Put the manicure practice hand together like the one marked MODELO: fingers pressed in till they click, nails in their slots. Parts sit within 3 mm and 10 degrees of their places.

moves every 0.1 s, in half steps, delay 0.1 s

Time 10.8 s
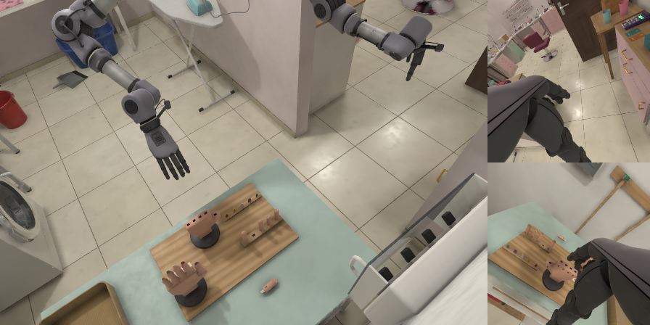C553 R421696407500600500558500418096t515488623i526605624m505606625r484606622l460602603e354614479 L639696497502599490446493416096t515512623i526395624m505394625r484394622l460398603e561645533

hold
R511498506501498498500 L500498504496506499500
R530492516501494492500 L498496512493514497500
R553488531503488486500 L496496522489524496500
R571482540505484482500 L496496526486530497500
R584480544506482479500 L498494529484532496500
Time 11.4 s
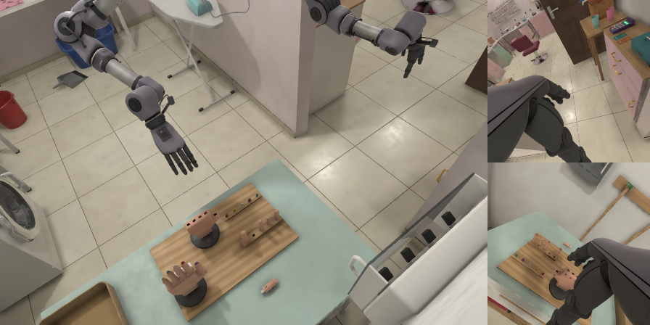C553 R429694411507600502563497422096t515488623i526605624m505606625r484606622l460602603e354616480 L638696499503599484436489424096t515512623i526395624m505394625r484394622l460398603e558651539

R587478546507482477500 L498492529482532495500
R589478548505480476500 L496492528482534495500
R587478548504480478500 L498492527482532495500
R589478547507480477500 L498492527483532494500
R587480546507482477500 L498492527483532494500
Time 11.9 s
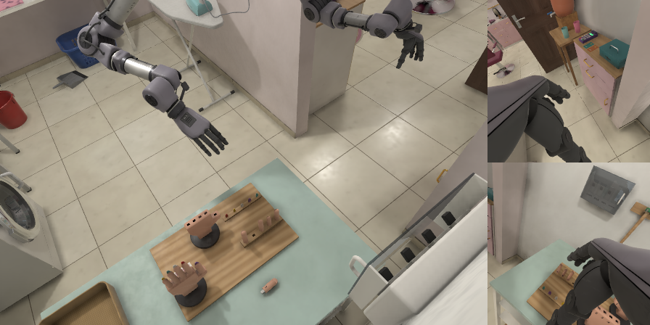C553 R454688424526596509574486434096t515488623i526605624m505606625r484606622l460602603e360633488 L637693506500595468416483449096t515512623i526395624m505394625r484394622l460398603e556660560

R589478547505482476500 L496494528482534495500
R587480548506482479500 L498494529484532496500
R589478547507480477500 L498494527484532496500
R589478547505480476500 L498492527482532495500
R588480544504482478500 L500492528482532495500
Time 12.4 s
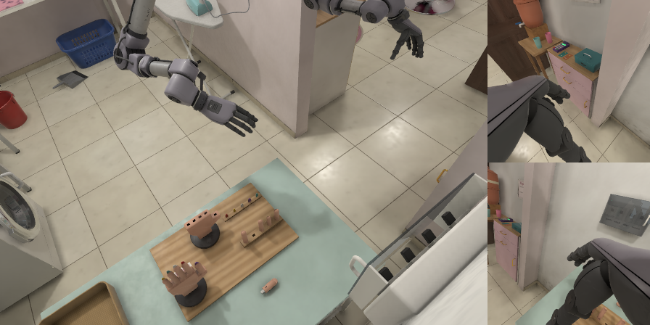C553 R478682437544588520580472447096t515488623i526605624m505606625r484606622l460602603e379654497 L636691513492589456404482480096t515512623i526395624m505394625r484394622l460398603e558661585

R587480546506482479500 L499494530482534495500
R590478545507480477500 L500494528482534495500
R587480546507480477500 L498492527482532495500
R588480544504482478500 L498494527482532495500
R589480547504482478500 L500494528482532495500
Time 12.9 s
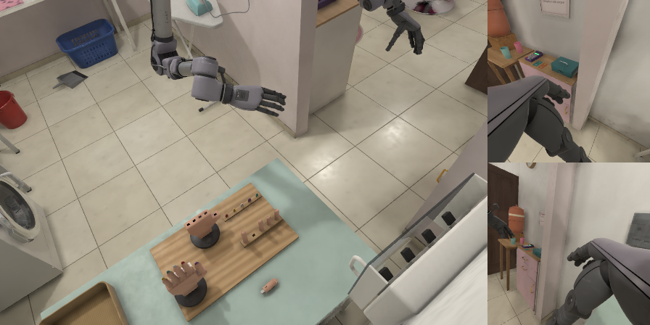C553 R503676450556576533581458460096t515488623i526605624m505606625r484606622l460602603e406668505 L635689520481582446402486513096t515512623i526395624m505394625r484394622l460398603e565649610

R588480544506480479500 L502492529482532495500
R584482543506482479500 L501492526484532496500
R572484536505486482500 L501494526484532496500
R555488529503488486500 L502494529484532496500
R532492516502492490500 L503494525484528496500
